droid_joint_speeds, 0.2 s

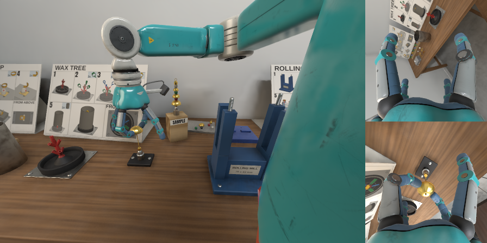R joints 61 58 -62 112 -101 89 134, 418 -240 105, -1 1 -100, -34 94 1, 29, tips 0 -21 111, 76 0 122, 0 21 111, -76 0 122. L joints 20 86 0 144 -99 51 -92, 387 241 323, 62 -54 -57, -78 -49 -38, 126, tips 0 73 123, 73 0 123, 0 -73 123, -73 0 123. Torso joints 443. Base. Head -53 26. Camera 132 -73 287, 55 -71 -44, -79 -61 0

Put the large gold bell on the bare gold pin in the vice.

[-0.02, -0.03, -0.03, -0.04, -0.04, -0.03, -0.01, 0.89, 0.000, 0.000, 0.000, 0.000, 0.000, 0.000, 0.000, 0.000, 0.000, 0.000, 0.000, 0.000, 0.00, 0.00, 0.00, 0.00, 0.00, 0.00, 0.00, 0.00, 0.000, 0.000, 0.000, 0.000, 0.000, 0.000, 0.000, 0.000, 0.000, 0.000, 0.000, 0.000, 0.000, 0.000, 0.000, 0.00, 0.00, 0.00]
